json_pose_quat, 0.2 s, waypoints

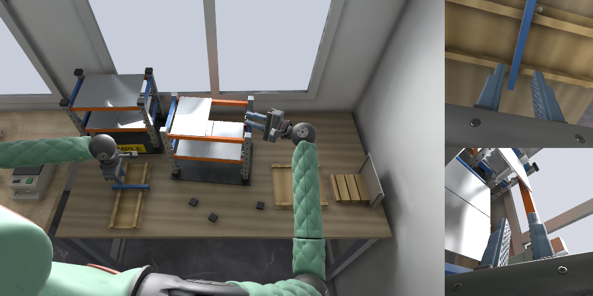R 785 -277 291, 38 92 -9, 37 -6 93, 24. L 589 210 109, 0 0 -100, -100 -10 0, 32. Base. Camera 51 -285 1107, 58 9 -81, 11 -99 -3
{"right": {"position": [0.785, -0.277, 0.291], "rotation": [0.006, 0.278, 0.686, 0.673], "gripper": 0.024}, "left": {"position": [0.589, 0.210, 0.109], "rotation": [0.000, -0.741, 0.671, 0.002], "gripper": 0.032}, "base": [0.000, 0.000, 0.000]}

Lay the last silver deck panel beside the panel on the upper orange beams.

{"right": {"position": [0.777, -0.312, 0.288], "rotation": [0.007, 0.357, 0.667, 0.654]}, "left": {"position": [0.589, 0.210, 0.110]}}
